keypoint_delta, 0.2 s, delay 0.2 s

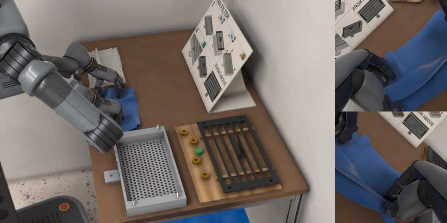R -213 1289 1409, 4 100 2, 95 -5 32, 0, tips 16 34 124, 24 51 125, 6 51 124, -14 42 56. L -237 1290 1574, 4 100 1, -99 4 -9, 44, tips 16 -16 123, 26 -77 125, 6 -77 124, -15 -77 121. Base. Camera 1307, -1 66 75, 100 1 0

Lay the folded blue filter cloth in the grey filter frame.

R502503500503500501495501498t502518494i499490497m500494497r500500500 L500506501506499501496499500t501496501i500504500m500503500r500504500 B500500500
